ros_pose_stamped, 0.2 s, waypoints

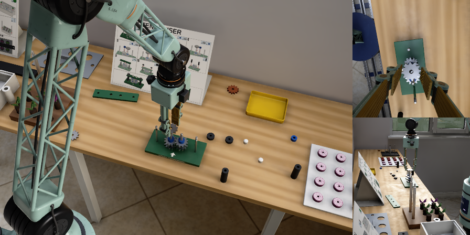R 530 -217 143, 0 0 -100, 97 -26 0, 50. Base. Camera -312 -502 1265, 61 19 -77, 31 -95 1
pose: {position: {x: 0.5298, y: -0.2168, z: 0.1426}, orientation: {x: 0.793, y: 0.609, z: 0.001, w: 0.000}}
gripper: {position: 0.0497}
base: {forward: 0.0000, left: 0.0000, turn_left: 0.000}

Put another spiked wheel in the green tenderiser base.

pose: {position: {x: 0.5299, y: -0.2168, z: 0.1274}, orientation: {x: 0.793, y: 0.609, z: 0.002, w: 0.001}}
gripper: {position: 0.0381}
base: {forward: 0.0000, left: 0.0005, turn_left: 0.000}
